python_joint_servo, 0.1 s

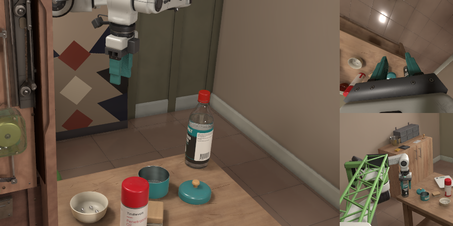R joints -36 93 78 122 -99 -98 -87, 641 -135 236, -1 1 -100, 0 100 1, 49. Torso joints 285. Camera 1291 -1324 822, -34 82 -45, 91 42 7
arm.servo_j([-0.636, 1.627, 1.370, 2.128, -1.731, -1.717, -1.510])
arm.gripper.move(0.049)
torso.move(0.285)

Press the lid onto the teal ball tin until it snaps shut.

arm.servo_j([-0.560, 1.608, 1.409, 1.961, -1.667, -1.704, -1.410])
